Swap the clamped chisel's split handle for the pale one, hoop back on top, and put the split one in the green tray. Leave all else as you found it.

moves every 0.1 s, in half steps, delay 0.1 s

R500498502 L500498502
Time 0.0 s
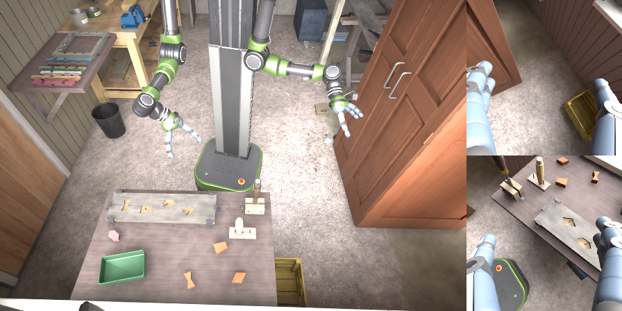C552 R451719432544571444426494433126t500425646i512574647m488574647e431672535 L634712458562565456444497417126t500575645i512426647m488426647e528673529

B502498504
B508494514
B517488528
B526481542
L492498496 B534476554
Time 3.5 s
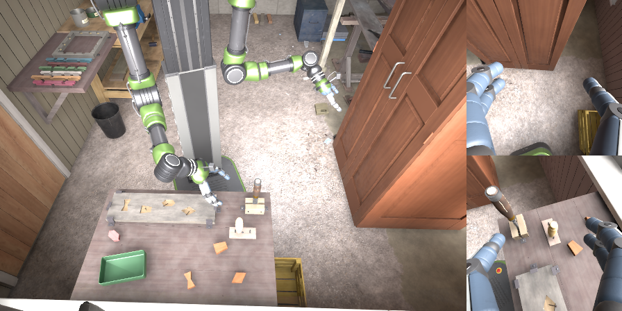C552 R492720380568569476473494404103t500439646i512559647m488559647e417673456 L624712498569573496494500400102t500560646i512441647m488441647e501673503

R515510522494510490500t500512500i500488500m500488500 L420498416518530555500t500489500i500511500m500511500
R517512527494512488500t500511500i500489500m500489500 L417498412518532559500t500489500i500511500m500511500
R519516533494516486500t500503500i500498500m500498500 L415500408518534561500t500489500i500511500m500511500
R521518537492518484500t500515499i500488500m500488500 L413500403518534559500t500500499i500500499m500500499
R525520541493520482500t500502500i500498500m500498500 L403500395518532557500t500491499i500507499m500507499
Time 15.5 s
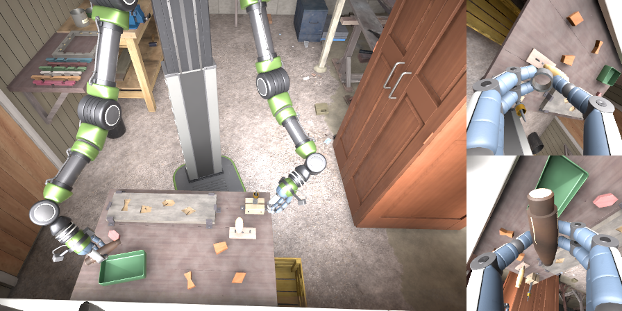C552 R391733325523597503432514572026t500479644i512522646m488523647e392653414 L541738369462588472425453454019t500518645i512482646m488481646e539660462

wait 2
R502498504
R502500504
R502506504e500506496 L500496504e498510502
R502512502e500512496 Le496520506
R500516502e500520496 Le494530510
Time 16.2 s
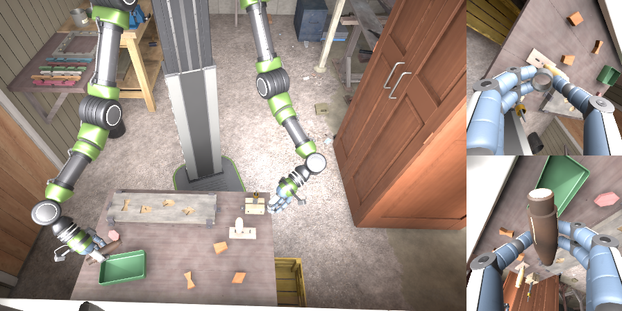C552 R391733325523597503432514572026t500479644i512522646m488523647e393654414 L541738369462588472425453454019t500518645i512482646m488481646e539660462

R500520502e500522496 Le494532510
R500526502e500526496 Le494536510
R502532502e500532496 Le494542510
R502536504t500527488i500472488m500471487e500536496 Le494546512
R502540504e500542496 Le494552512
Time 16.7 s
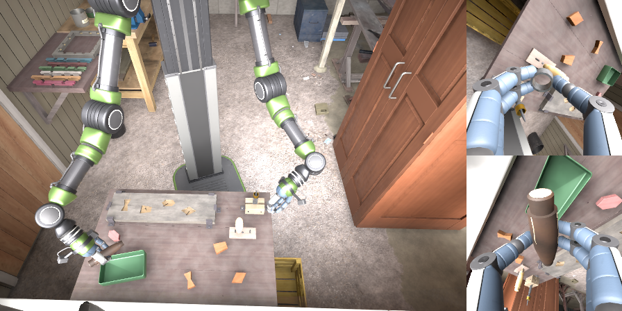C552 R391738325523597503432514572026t500479644i512522646m488523647e393659414 L541738369462588472425453454019t500518645i512482646m488481646e538667465

R500544504e500544496 Le494554510
R500548502e500548496 Le494558510
R500550502e500552496 Le496560508
R502552502e500554496 Le496562508
R502556502e500554496 Le496560506
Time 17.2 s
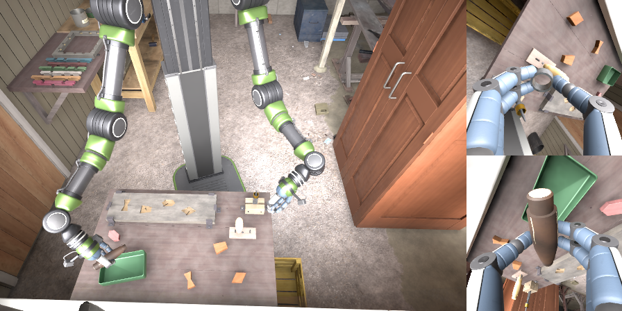C552 R391748325523597503432514572026t500479644i512521646m488522646e393669414 L541738369462588472425453454019t500518645i512482646m488481646e536679468

R502558504e500554496 Le498560504
R500558502e500554494 Le498558502
R500558502e500554496 Le500558500
R500556502e500554496 Le500558498
R500556504e500554496 Le500556498
